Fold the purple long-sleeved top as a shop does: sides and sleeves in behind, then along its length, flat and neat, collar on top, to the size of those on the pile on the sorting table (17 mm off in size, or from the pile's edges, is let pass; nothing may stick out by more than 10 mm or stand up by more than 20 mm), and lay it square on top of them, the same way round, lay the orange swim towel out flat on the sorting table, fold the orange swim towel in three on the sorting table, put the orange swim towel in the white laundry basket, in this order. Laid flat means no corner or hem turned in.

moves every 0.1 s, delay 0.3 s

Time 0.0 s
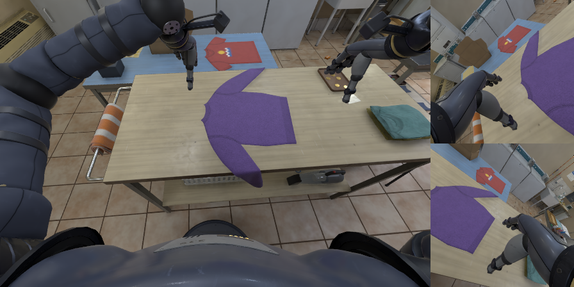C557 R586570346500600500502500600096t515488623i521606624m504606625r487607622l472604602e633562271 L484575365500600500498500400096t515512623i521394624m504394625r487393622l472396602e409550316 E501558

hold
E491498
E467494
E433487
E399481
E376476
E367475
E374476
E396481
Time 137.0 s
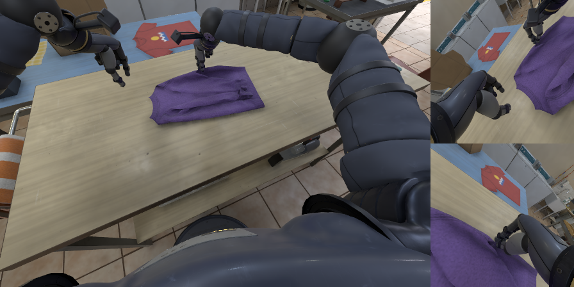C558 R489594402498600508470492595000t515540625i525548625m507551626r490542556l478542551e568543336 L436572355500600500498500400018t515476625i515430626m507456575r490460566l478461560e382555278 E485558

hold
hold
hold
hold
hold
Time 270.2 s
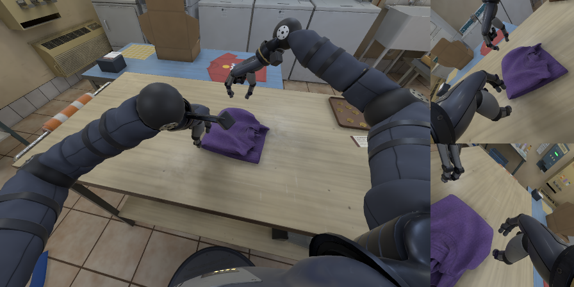C550 R524583383500600500404499527041t515519625i524575625m507575625r490541566l479539560e598554321 L492585332502600506478506403041t515481624i524425625m506424625r490460566l479461559e413575296 E486550

R493499502500506500500 L496501505497482500500e504472506
R494500501500505500500 L497501504498486500500e505478505
R496500501500503499500 L497501503499490500500e504486503
L498500502499495500500
hold
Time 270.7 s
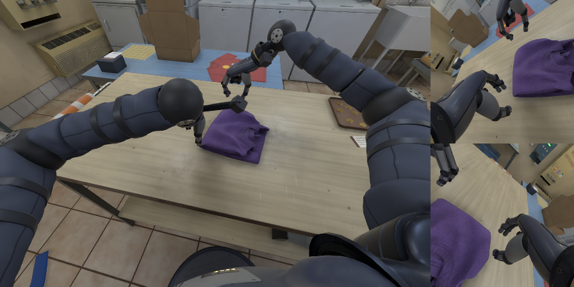C550 R521584384500600500407500538041t515519625i524575625m507575625r490541566l479539560e597554322 L489586335500600502512502401041t515481624i524425625m506424625r490460566l479461559e414560300 E486550

hold
hold
R500500496500497501500t500496500i500504500m500504500 L497499500t500504500i500496500m500497500e497495499
R499500492500493501500t500488500i500512500m500512500e502500499 L492499501500502500500t500506500i500495500m500495500e490491496
R499500488500490500500t500480500i500520500m500520500 L486498502500503500500t500505500e484488493
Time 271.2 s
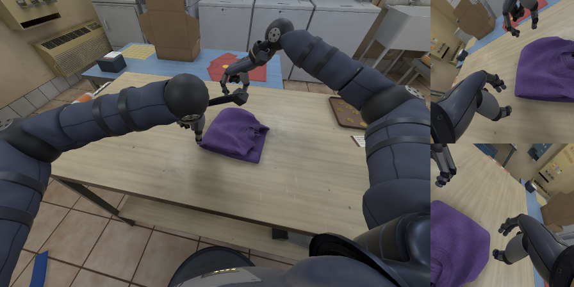C550 R520583385500600500408500540041t515519625i524575625m507575625r490541566l479539560e597553323 L488586336500600500521500402041t515481624i524425625m506424625r490460566l479461559e415556301 E486550

R498500486500488500500t500476500i500524500m500524500 L482497501500504500500e481489491
R498502484500486500500t500480498i500518499m500520500 L481498501500504500500
R498502485500485500500 L482497502500504500500
R498502485500486500500i500503499 L482497503500504500500
R498503485499486500500 L482497502500504500500
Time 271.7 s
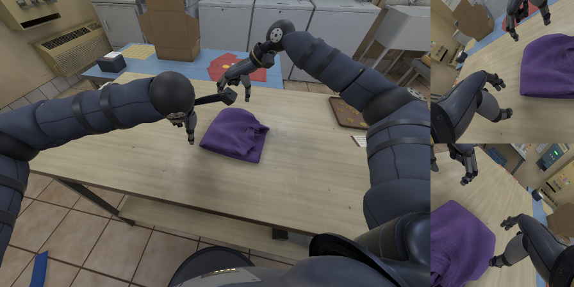C550 R519583379500600500403500525089t515495625i524601626m507599626r490541566l479539560e598553322 L482584337500600500517500401052t515486624i524420625m506420625r490460566l479461559e409551299 E486550

R498503485499486500500 L482497502500504500500
R498503485500486500500e500499500 L482497502500504500500
R498504485500486500500 L482498502500504500500
R498504485500486500500 L482498502500504500500
R498505485499486500500 L482498502500504500500
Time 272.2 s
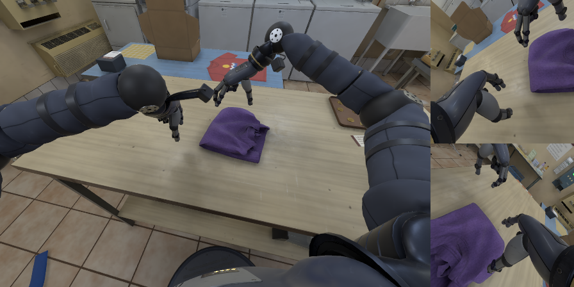C550 R518584371500600500400500499096t515488623i524606624m507606626r490541566l479539560e597555322 L473583338500600500510500400052t515487624i524420625m506420625r490460566l479461559e399551293 E486550

R498506486499486500500 L481497502500504500500
R498508486500486500500 L482497502500504500500
R498509486500486500500 L482497502500504500500
R498510486500486500500 L482497502500503500500
R497511487500487500500 L482497503500503500500e489505488
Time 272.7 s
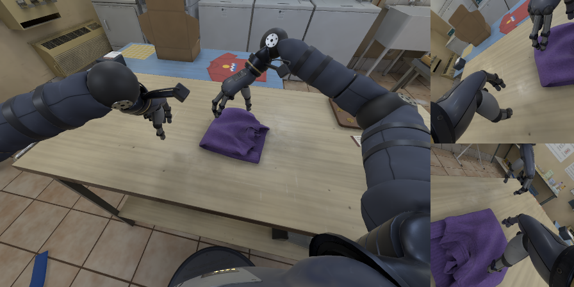C550 R517588363500600500404500473096t515488623i524606624m507606626r490541566l479539560e597557322 L463582339500600500502500400052t515487624i524420625m506420625r490460566l479461559e391552286 E486550

R498509489500489500500 L486498502500503500500
R499506492499492500500 L491499501500502500500
R500503496 L495499500500501500500
hold
hold
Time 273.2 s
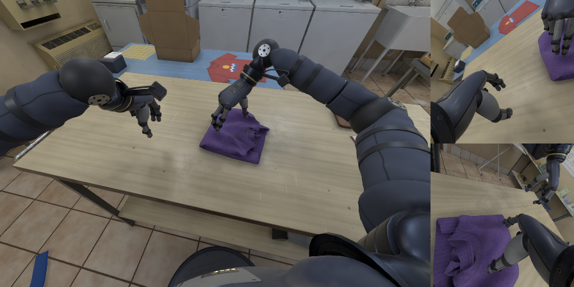C550 R516593357500600500413500452096t515488623i524606624m507606626r490541566l479539560e595560323 L455582340500600500496500400052t515487624i524420625m506420625r490460566l479461559e384555280 E486550

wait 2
R500504500
R500510500501500500500
R500516500
R500518500
R500515500
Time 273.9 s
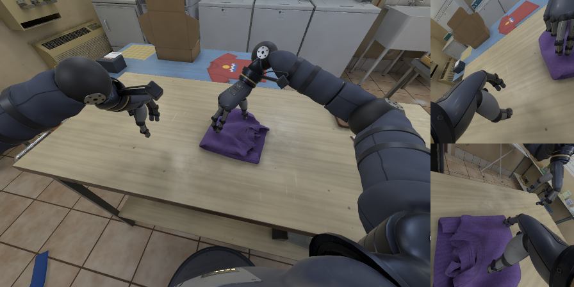C550 R516595356500600499413499450096t515488623i524606624m507606626r490541566l479539560e594561323 L454581340500600500496500400052t515487624i524420625m506420625r490460566l479461559e383555279 E486550

R500510500
R500506500
hold
hold
hold
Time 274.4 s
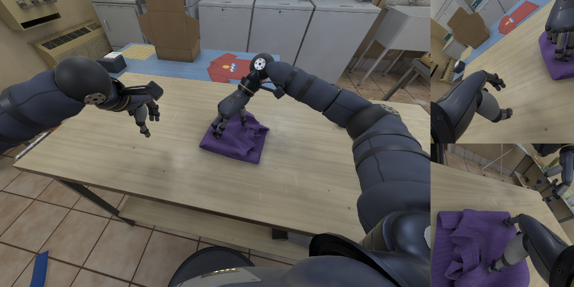C550 R516602356500600500413500450096t515488623i524606624m507607626r490541566l479539560e595564322 L454581340500600500496500400052t515487624i524420625m506420625r490460566l479461559e383555279 E486550

Rm499500499
hold
R500501500
R500502500m500499500
R500502500
R500502500
hold
Rm500500501
R500502500
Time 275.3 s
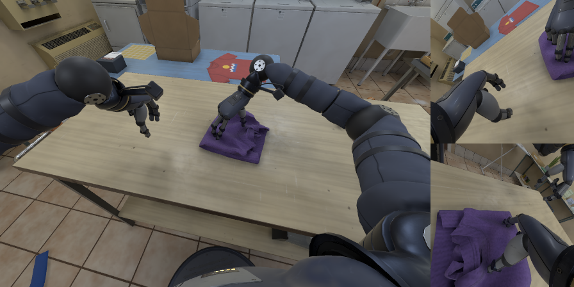C550 R516603357499600500413500450096t515488623i524606624m506606625r490541566l479539560e595565322 L454581340500600500496500400052t515487624i524420625m506420625r490460566l479461559e383555279 E486550

hold
hold
hold
hold
hold
